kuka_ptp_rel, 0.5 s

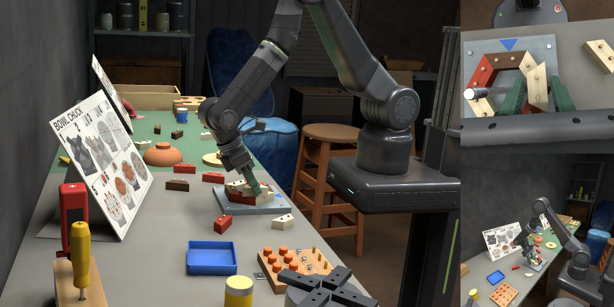R joints -13 52 89 7 68 8, 439 45 64, -50 0 -87, 0 100 0, 37. Torso joints 475. Base. Camera 790 1278 527, -21 -94 -28, -98 21 5

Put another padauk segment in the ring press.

PTP_REL {A1 1.62, A2 -11.28, A3 -1.71, A4 0.65, A5 12.66, A6 3.39}
